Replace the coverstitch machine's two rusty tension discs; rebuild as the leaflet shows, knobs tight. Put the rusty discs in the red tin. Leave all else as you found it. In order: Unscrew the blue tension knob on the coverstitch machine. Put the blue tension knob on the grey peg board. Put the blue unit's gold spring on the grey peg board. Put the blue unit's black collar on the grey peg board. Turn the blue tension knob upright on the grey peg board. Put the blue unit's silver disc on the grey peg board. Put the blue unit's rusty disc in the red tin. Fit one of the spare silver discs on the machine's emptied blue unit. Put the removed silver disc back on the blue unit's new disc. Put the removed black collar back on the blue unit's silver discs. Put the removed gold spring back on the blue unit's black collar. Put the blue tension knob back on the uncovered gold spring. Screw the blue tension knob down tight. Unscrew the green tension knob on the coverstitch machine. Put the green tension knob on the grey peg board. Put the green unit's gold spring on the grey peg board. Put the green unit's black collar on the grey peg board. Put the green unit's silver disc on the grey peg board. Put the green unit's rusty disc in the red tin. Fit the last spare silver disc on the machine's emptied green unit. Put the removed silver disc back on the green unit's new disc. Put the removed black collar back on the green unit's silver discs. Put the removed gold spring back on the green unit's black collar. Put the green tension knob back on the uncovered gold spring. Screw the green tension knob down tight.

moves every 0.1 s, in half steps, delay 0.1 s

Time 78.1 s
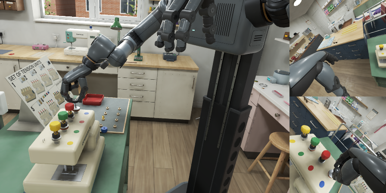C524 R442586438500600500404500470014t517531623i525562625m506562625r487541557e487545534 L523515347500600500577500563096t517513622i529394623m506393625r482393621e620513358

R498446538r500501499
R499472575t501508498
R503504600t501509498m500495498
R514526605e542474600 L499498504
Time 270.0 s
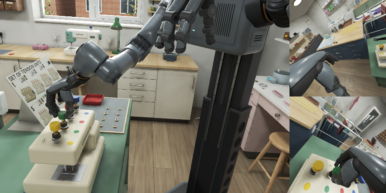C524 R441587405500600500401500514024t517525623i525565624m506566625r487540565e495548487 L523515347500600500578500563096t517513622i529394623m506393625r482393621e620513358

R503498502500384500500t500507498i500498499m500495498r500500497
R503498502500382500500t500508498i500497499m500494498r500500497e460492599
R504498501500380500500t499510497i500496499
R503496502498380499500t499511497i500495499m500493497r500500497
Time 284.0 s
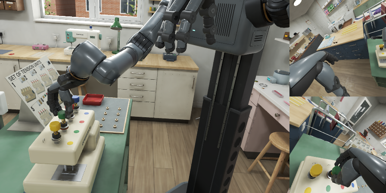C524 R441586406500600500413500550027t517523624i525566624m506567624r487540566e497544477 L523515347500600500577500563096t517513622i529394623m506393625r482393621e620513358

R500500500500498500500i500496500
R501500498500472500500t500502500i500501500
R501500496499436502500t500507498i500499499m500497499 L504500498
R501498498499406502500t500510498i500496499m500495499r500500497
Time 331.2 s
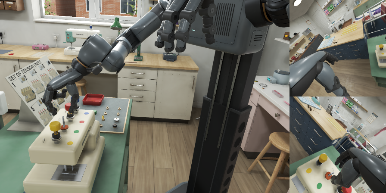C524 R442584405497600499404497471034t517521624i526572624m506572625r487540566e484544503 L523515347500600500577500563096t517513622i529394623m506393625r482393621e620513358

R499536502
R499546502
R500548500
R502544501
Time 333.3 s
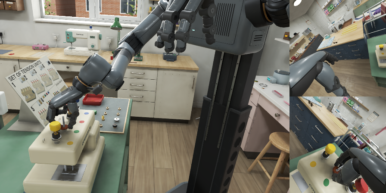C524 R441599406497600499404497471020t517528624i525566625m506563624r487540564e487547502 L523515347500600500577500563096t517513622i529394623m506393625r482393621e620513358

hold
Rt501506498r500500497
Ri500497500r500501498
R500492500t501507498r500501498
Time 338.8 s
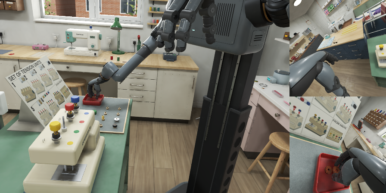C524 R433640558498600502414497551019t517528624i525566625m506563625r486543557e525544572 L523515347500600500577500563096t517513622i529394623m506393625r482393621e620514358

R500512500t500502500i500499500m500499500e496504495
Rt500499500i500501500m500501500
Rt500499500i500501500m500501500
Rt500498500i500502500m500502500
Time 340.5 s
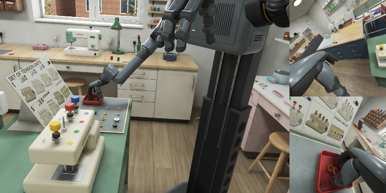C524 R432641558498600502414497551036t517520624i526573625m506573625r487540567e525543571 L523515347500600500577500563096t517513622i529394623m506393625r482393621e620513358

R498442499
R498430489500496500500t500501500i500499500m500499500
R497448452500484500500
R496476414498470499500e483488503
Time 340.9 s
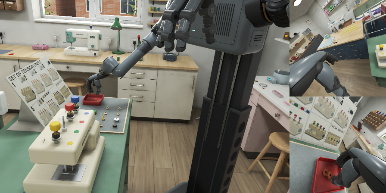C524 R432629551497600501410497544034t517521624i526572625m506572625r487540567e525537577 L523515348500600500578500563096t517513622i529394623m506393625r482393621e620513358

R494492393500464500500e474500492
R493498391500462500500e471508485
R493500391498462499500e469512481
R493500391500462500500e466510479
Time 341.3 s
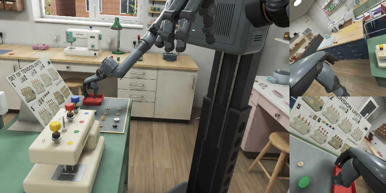C524 R431628530497600501402497521034t517521624i526572625m506572625r487540567e519538574 L523515347500600500577500563096t517513622i529394623m506393625r482393621e620514358

R495500392500462500500
R495498392498462499500
R494498393498464499500
R492500392499464502500
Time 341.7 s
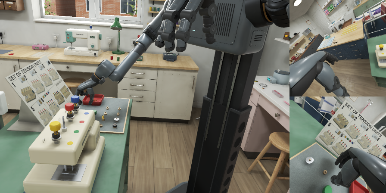C524 R430628507497600500400497493034t517521624i526572625m506572625r487540567e511541567 L523515347500600500577500563096t517513622i529394623m506393625r482393621e620513358

R494510401499466502500
R496518414498470499500
R499526446498480499500
R499530477
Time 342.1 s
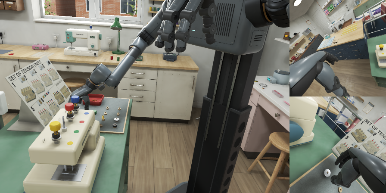C524 R429632489497600499404497472034t517521624i526572625m506572625r487540567e505546559 L523515347500600500577500563096t517513622i529394623m506393625r482393621e620513358

R501520496500498500500
hold
hold
hold
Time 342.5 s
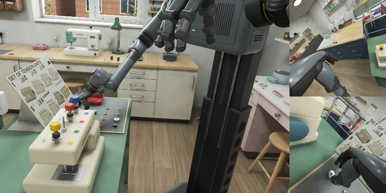C524 R429634488497600499404497471034t517521624i526572625m506572625r487540567e506547557 L523515347500600500577500563096t517513622i529394623m506393625r482393621e620513358

hold
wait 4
R500512500
R500522500
R500532500e501512484
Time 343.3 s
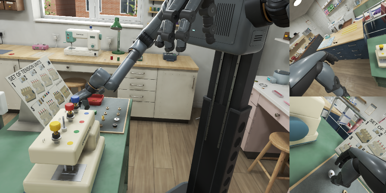C524 R429636489498600499404497471034t517521624i526572625m506572625r487540567e506548556 L523515347500600500577500563096t517513622i529394623m506393625r482393621e620513358

R500538500e503516482
R500534500e504516483
R500524500
R502512501
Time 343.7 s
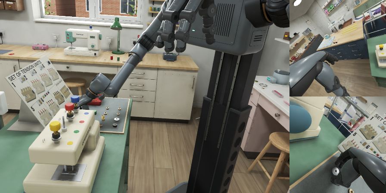C524 R428643489497600499404497471034t517521624i526572625m506572625r487540567e506551553 L523515347500600500577500563096t517513622i529394623m506393625r482393621e620514358

hold
hold
Rt500503500i500497500m500496500
Rt500505500i500495500m500494500
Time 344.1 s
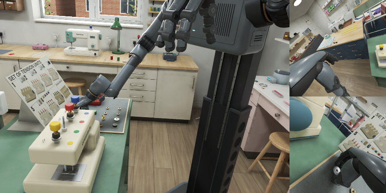C524 R429644488497600499404497471033t516522624i526572625m506572625r487540567e507551553 L523515347500600500577500563096t517513622i529394623m506393625r482393621e620514358

Rt501506500m500494500
Rt501506500i500495500m500494500
Rt501506500i500495500m500494500
Rt500506500i500495500m500499500
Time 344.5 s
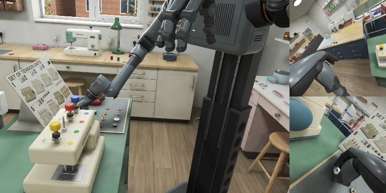C524 R429644488498600499404497471023t517526624i525567625m506565625r487540567e506551553 L523515347500600500577500563096t517513622i529394623m506393625r482393621e620514358

Rt500503499i500499500m500498499
Rt501507498i500498499m500497498r500500499
R499504502t501510497i500496499m500494498r500500497
Rm500495498
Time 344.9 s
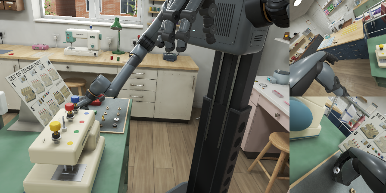C524 R429644488498600499404497471020t517528624i525565625m506564625r487540565e506551553 L523515347500600500577500563096t517513622i529394623m506393625r482393621e620514358

Rr500500497
Rr500500497
Rr500500497
hold
Rr500500497
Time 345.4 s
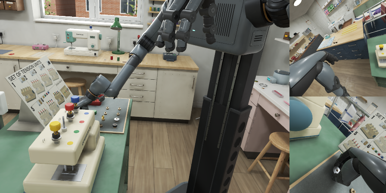C524 R429644488498600499404497471020t517528624i525565625m506563625r487540561e506551553 L523515347500600500577500563096t517513622i529394623m506393625r482393621e620514358

R499500502
R499490502
R499478502r500501498
R500466500
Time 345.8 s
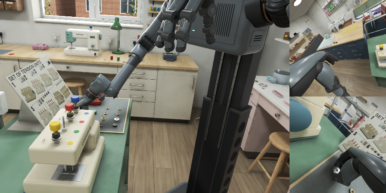C524 R428641489498600499404497471020t517528624i525565625m506564625r487541558e506550554 L523515347500600500577500563096t517513622i529394623m506393625r482393621e620514358

R500458500
R500438500i500495498r500501499
R501420498
R505408486e482450533
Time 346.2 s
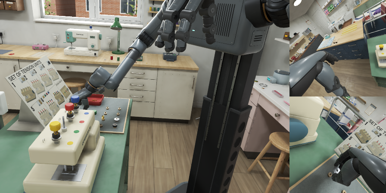C524 R429629489497600499404497471019t517528624i525565624m506563625r487542557e505544560 L523515347500600500577500563096t517513622i529394623m506393625r482393621e620514358

R511402474e479452527
R519406459e479462517
R524408448e479474505
R523408443500500500500e478480497
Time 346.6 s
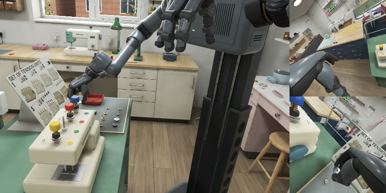C524 R432609481497600499404497471019t517528624i525565624m506563625r487542557e500536564 L523515347500600500577500563096t517513622i529394623m506393625r482393621e620513358

R526412442e475486490
R525414439e474492482
R524418434e471498472
R522426427
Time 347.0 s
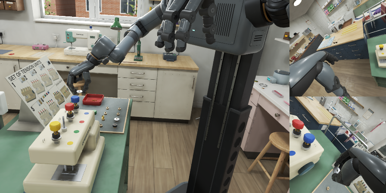C524 R437590468497600499404497471019t517528624i525565624m506563625r487542557e495534560 L523515347500600500577500563096t517513622i529394623m506393625r482393621e620513358

R520436416
R515450405
R512464399
R509478396
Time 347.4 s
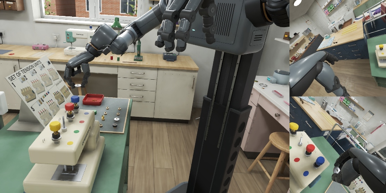C524 R441579448497600499404497471019t517528624i525565624m506563625r487542557e487539544 L523515347500600500577500563096t517513622i529394623m506393625r482393621e620513358

R506488394
R504494393e475512400
R504498393e480504399
R503500395e488500399
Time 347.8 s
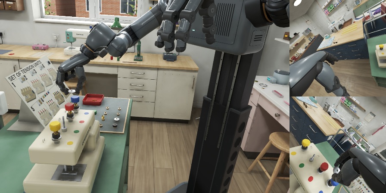C524 R442577423497600500404497471019t517528624i525565624m506563625r487542557e482542522 L523515347500600500577500563096t517513622i529394623m506393625r482393621e620513358

R503502395
R502516413
R502534438
R500540468
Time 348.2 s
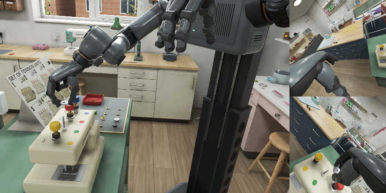C524 R442581407497600500404497471019t517528624i525565624m506563625r487542557e482542504 L523515347500600500577500563096t517513622i529394623m506393625r482393621e620513358

R501536491
R499522504 L498498503
hold
R498502503498500499500
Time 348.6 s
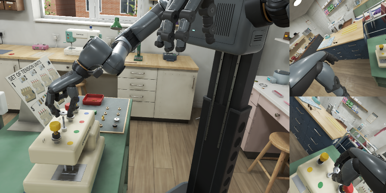C524 R442586406497600499404497471019t517528624i525565624m506563625r487542557e483543503 L523515347500600500577500563096t517513622i529394623m506393625r482393621e620513358

R501500498 L503502500
R501500498
hold
L500498500
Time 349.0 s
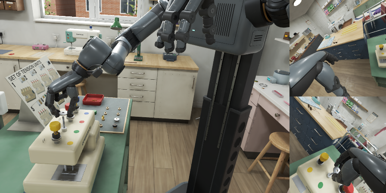C524 R442586405498600499404497471019t517528624i525565624m506563625r487542557e483543503 L523515347500600500578500563096t517513622i529394623m506393625r482393621e620514358

hold
hold
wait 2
R502506501
R500512500
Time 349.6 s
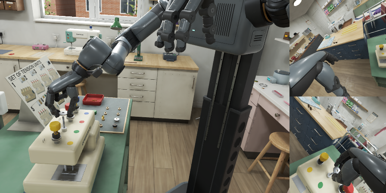C524 R442586405498600499404497471019t517528624i525565624m506563625r487542557e484544503 L523515347500600500577500563096t517513622i529394623m506393625r482393621e620513358

R497512500
R494512501
R497516500
R502524501
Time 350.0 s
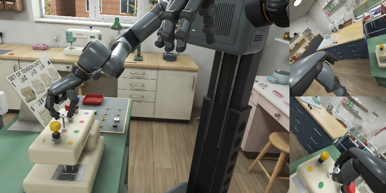C524 R441589406498600499404497471019t517528624i525565624m506563625r487542557e484544503 L523515347500600500577500563096t517513622i529394623m506393625r482393621e620513358

R502534501
R500542500
R500538500
R503526500t500507498i500497499m500497499r500501500
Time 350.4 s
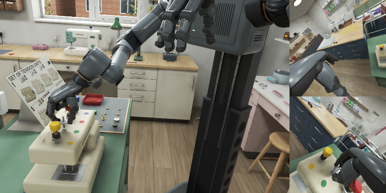C524 R442596406498600499404498471019t517528624i525565624m506563625r487542557e486546502 L523515347500600500577500563096t517513622i529394623m506393625r482393621e620513358

R502512501t500502500i500499500m500499500e497498500
R500504500t500499500i500501500m500501500r500499500
Rt500499500i500501500m500501500r500499500
Rt500498500i500502500m500502500
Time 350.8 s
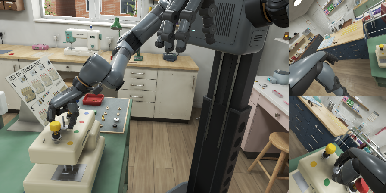C524 R442599405498600499404497471022t516526624i525566624m506564625r487542557e486546502 L523515347500600500577500563096t517513622i529394623m506393625r482393621e620513358

Rt500498500i500503500m500503500
Rt500495500i501506500m500507500r500500502
Rt500495500m500507500r500499505
Rr500498506
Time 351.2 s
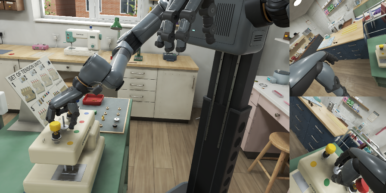C524 R442599405498600499404497471032t516522624i526571624m506571625r487541559e486546502 L523515347500600500577500563096t517513622i529394623m506393625r482393621e620513358

Rr500499506
Rr500500505
hold
Rt501500500r500500502
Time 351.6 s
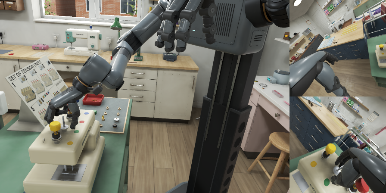C524 R442599406498600499404497471035t516521624i526573624m506573625r487540565e486546502 L523515347500600500577500563096t517513622i529394623m506393625r482393621e620513358

hold
Rr500500501
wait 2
R500484500
R500466500
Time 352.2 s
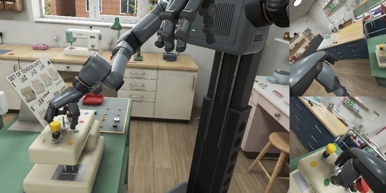C524 R442598406498600499404497471035t517521624i526573624m506573625r487540567e486546502 L523515347500600500577500563096t517513622i529394623m506393625r482393621e620513358

R500446500
R500432503
R500422507
R500422522t500501500m500499500
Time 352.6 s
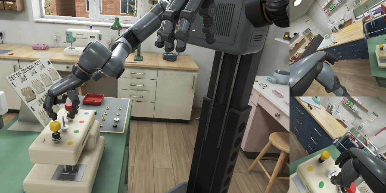C524 R442584406497600499404497471035t517521624i526573624m506573625r487540567e483543504 L523515347500600500577500563096t517513622i529394623m506393625r482393621e620513358

R500448556i500499500e485490553
R498482594e493498590
R496498614e502500609 L498498506
R498502618 L498498506
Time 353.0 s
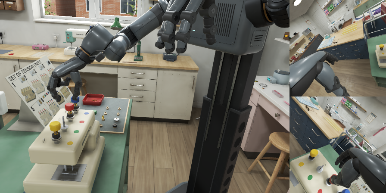C524 R441577423497600498404497471034t517521624i526572624m506572625r487540567e482542520 L523515347500600500577500563096t517513622i529394623m506393625r482393621e620513358

R499502616
R503504612 L502500497
R509512606
R513522607e534470604
